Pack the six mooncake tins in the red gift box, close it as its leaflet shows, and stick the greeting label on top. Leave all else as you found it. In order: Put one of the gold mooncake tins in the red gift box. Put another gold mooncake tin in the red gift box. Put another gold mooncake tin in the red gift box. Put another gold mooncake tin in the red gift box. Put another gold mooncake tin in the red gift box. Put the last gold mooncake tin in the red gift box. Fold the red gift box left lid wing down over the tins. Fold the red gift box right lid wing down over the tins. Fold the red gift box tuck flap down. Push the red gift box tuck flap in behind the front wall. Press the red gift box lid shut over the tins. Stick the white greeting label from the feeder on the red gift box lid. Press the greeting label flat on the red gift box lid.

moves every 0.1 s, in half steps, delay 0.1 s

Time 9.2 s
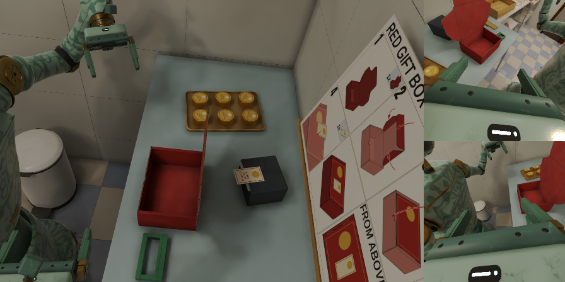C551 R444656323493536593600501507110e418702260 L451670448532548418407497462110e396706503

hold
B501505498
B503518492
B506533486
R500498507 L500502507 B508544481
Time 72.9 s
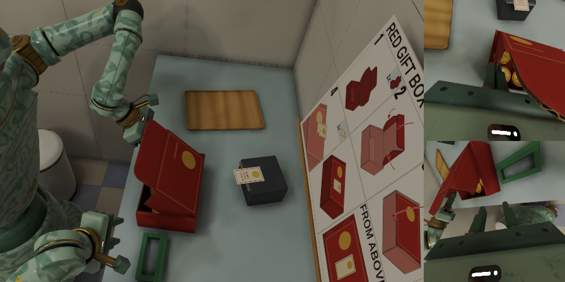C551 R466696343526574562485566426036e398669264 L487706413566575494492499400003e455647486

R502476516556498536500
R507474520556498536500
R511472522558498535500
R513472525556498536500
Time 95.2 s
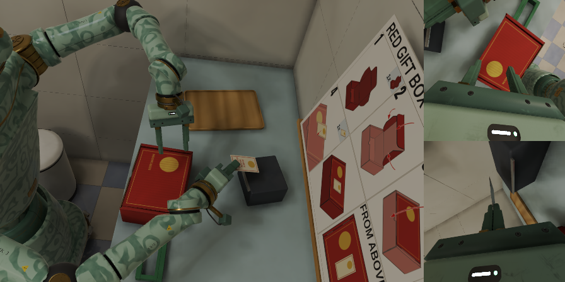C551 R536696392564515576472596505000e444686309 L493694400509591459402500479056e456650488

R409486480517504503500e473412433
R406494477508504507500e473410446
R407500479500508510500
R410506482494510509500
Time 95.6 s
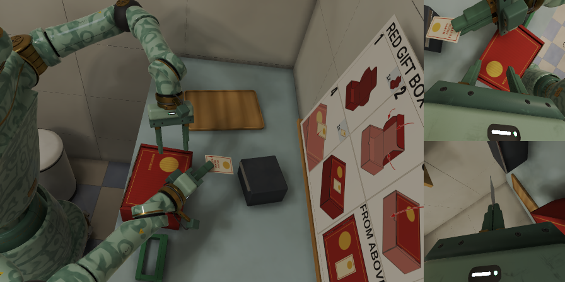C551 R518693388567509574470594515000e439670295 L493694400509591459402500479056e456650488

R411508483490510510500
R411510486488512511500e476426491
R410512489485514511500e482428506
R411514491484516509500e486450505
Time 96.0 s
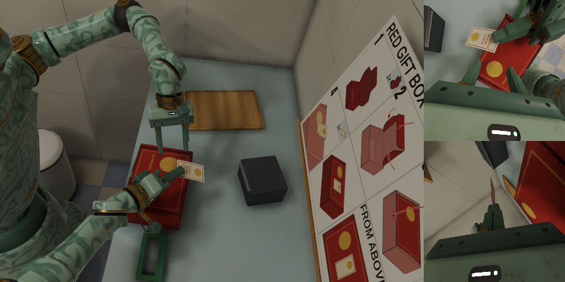C551 R499695385572518567465593513000e433654290 L493694400509591459402500479056e456650488

R415516493483518507500e495472506
R425518493483516507500
R442514495486512505500e504490509
R459508498491510504500e506508505
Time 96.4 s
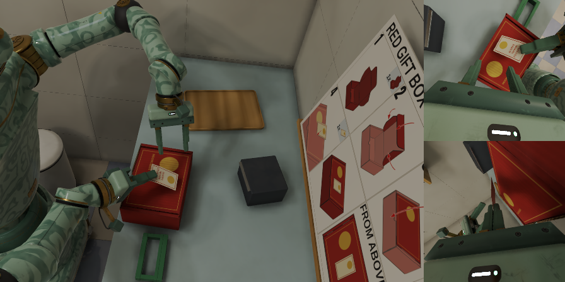C551 R482698383578529556461592508000e431646291 L493694400509591459402500479056e456650488

R478504501e506510501
R493504500e503504500
Re501502502
hold
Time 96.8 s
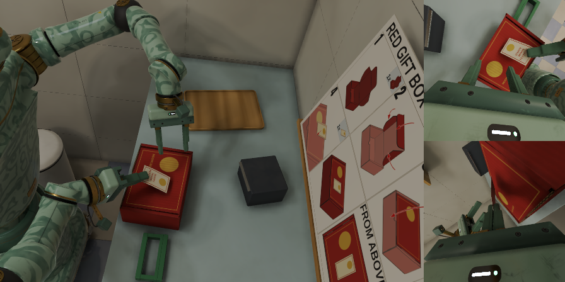C551 R479700383579532552459591507000e432647292 L493694400509591459402500479056e456649488

hold
R502504503 L497498500500500500460
R506510505 L498502497500500500460
R508514504 L496510481500500500460
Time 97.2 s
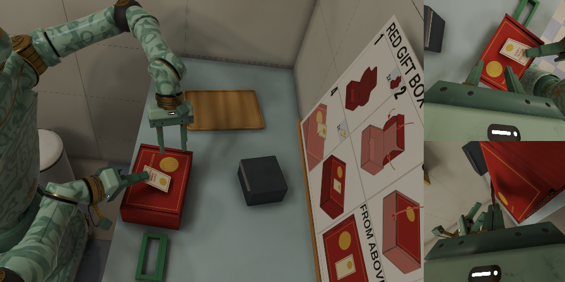C551 R479700384579531552460591507000e432648292 L493694400509591459402500479032e456650488

R505514504 L492518462500500500483
R501514502 L487526442
R498512501 L486532433
R496512501 L487536442
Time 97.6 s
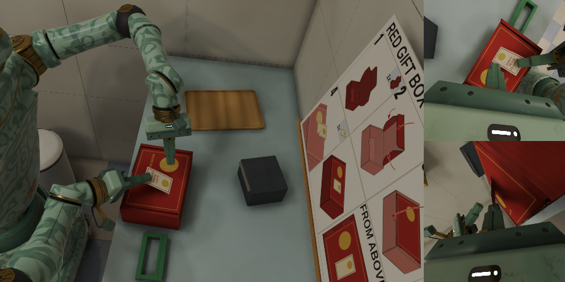C551 R480703384579531552460591507000e434651293 L491699391509591459402500479000e458651482

R496510501 L490538455
R497506502 L493538473
L496536488
L499536498
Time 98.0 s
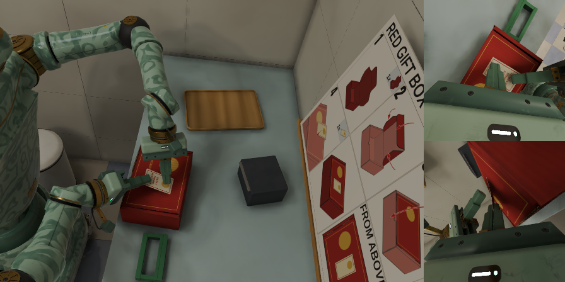C551 R480705384579531552460591507000e435653293 L489707383509591459402500479000e461655474

L500532500
L500520500
hold
hold
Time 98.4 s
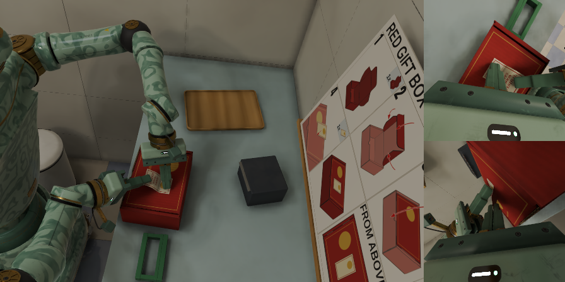C551 R480705384580532552459591506000e435653293 L489712383509590458402500479000e462658474

R500500500500500500500
hold
hold
hold
R500498500500500500510
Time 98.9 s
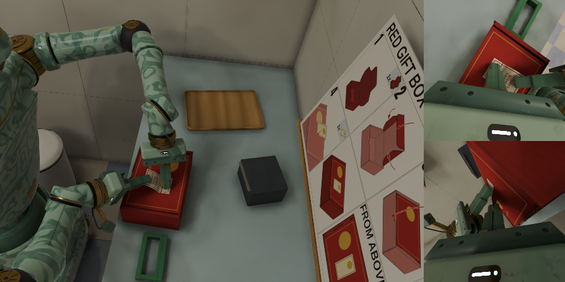C551 R480706384579532552459591506000e435653293 L489712383509590458402500479000e462658474

R500498500500500500508
hold
hold
R499500498
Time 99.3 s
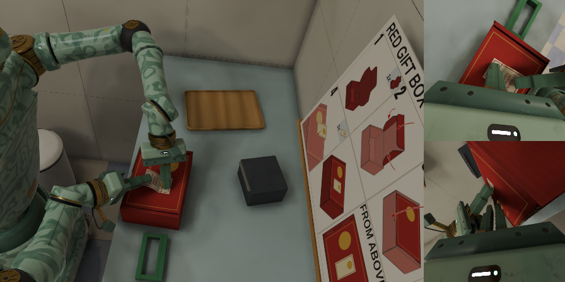C551 R480705384579532552459591506006e435653293 L489712383509590458402500479000e462658474

R489498495500494500500
R477496489500484500500
R473494483502478499500e458506449
R470496480502476499500
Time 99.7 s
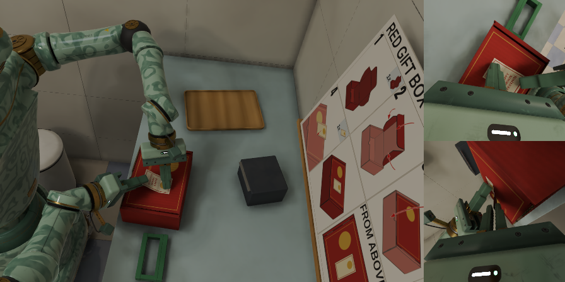C551 R477705383576532557459591503006e433652290 L489712383509590458402500479000e462658474

R476494471500478500500 L500500500
R483488460500480500500 L498492501
R490482453500482500500 L484490502
R498480450500484500500 L468494504
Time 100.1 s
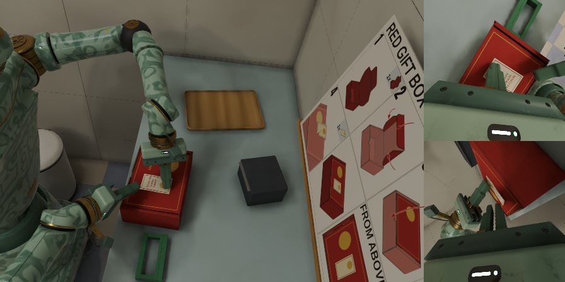C551 R473703376566531568459591498006e421653278 L489711383509591459402500479000e462658474

R506476451500486500500 L474504504
R512476452500486500500 L490512503
R517474453500486500500 L497512500500502500500
R517474453500486500500
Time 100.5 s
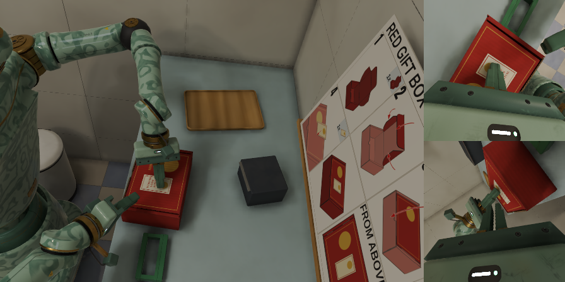C551 R474698365559531575460591493006e406654269 L485712383509590458402500479000e461657476

R519474454500486500500 L497498500
R519474454500486500500 L497490500
R519474454500486500500 L484490502
R517474453500486500500 L469494505
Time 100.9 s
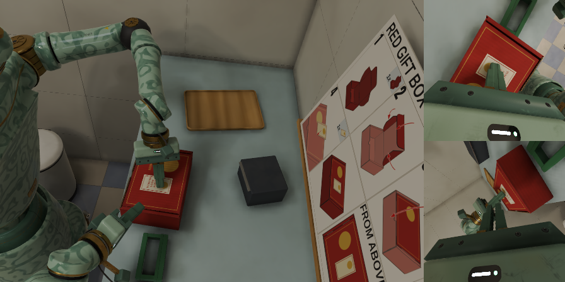C551 R478693355551531580461592489006e398658265 L485711383509591458402500480000e461657476

R515474457500486500500 L474506504
R513478461500488500500 L488514501
R508486474 L497514500
R503494490
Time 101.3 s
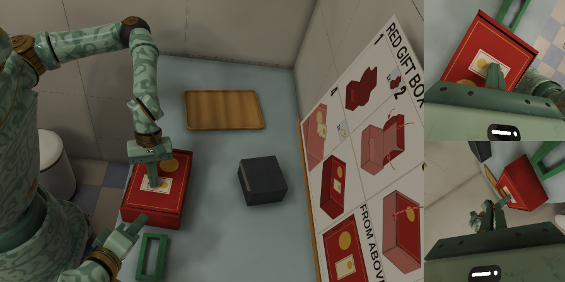C551 R481688346543531584462592486006e396660264 L480712384509590458402501480000e461657477

L500498500
L500490500
L487488502
L469494505
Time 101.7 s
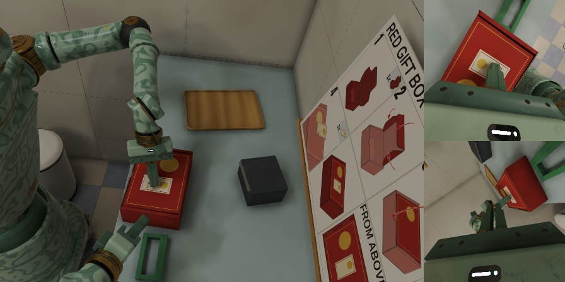C551 R481688346543531585462592486006e395660264 L480711384509591459402500480000e461657477

L474506504
L488514501
L497512500
hold
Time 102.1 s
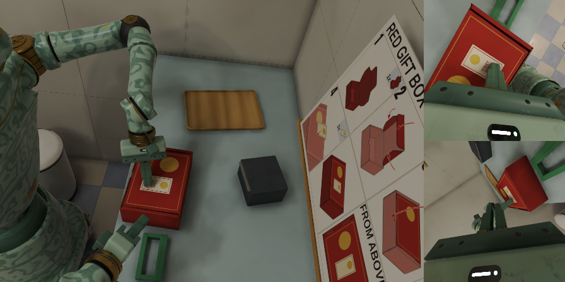C551 R481688346543531585462592486006e395660264 L476712384509590458402500480000e461657479

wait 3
R502500499
R503500500
hold
hold
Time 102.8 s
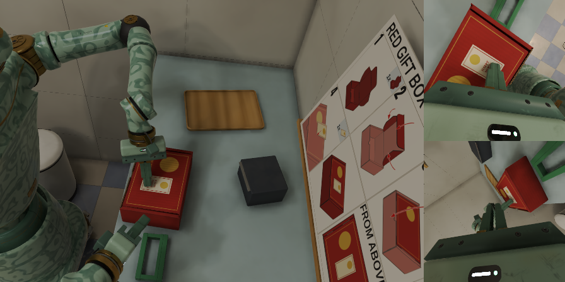C551 R481688346543531585462592486006e396660264 L476712384509590458402501480000e461657479

hold
R497500500500498500540 L498478501500500500540
R497500500500498500540 L499448508500500500540
R500498500500500500540 L505426541500500500540
R498498501500500500524 L509426580500500500540
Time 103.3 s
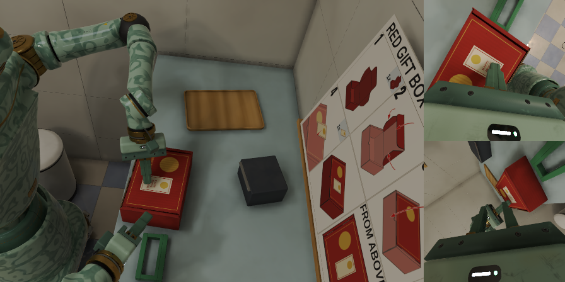C551 R481688345543531585462591485046e396660264 L476707385509590458402501480000e460654479

L514432607500500500540
L516438620501500502540
L515442623501500502530
L515446618
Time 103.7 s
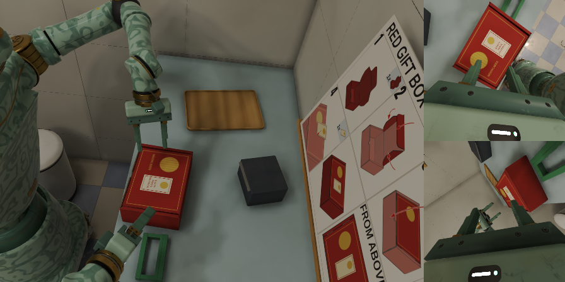C551 R481688346543531585462591485070e396660264 L479693405509590458402501479068e451649496

L512454598
L508466568e464490536
L504482536
hold
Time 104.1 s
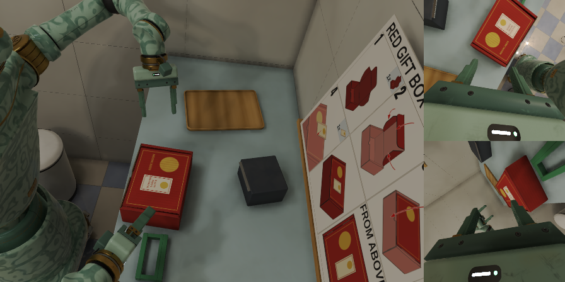C551 R481688346543531585462591485070e396660264 L482683425509590458402500479070e442648510

L500500503
hold
hold
hold
hold
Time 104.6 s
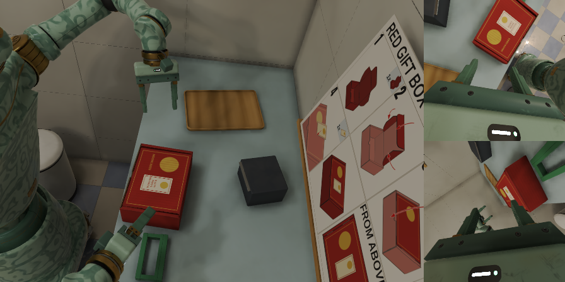C551 R481688346543531585462591485070e396660264 L482683427509590458402500479070e441648510

R497498500
hold
hold
R498498501
hold
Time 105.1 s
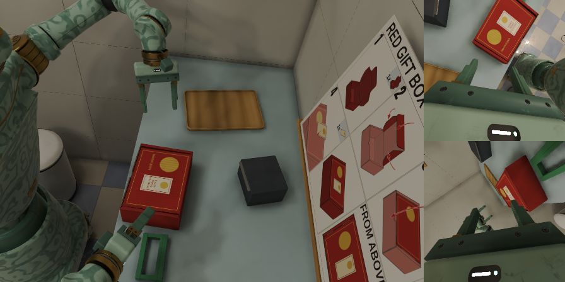C551 R481688346543531585462591485070e396660264 L482683426509590458402500479070e441648510

hold
hold
hold
hold
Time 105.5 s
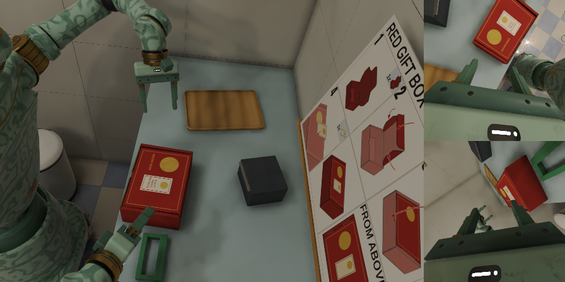C551 R481688346543531585462591485070e396660264 L482683426509590458402500479070e441648510

hold
hold
hold
hold
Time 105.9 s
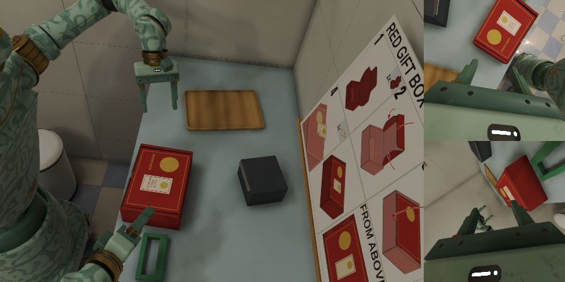C551 R481688346543531585462591485070e396660264 L482683426509590458402500479070e441648510

done
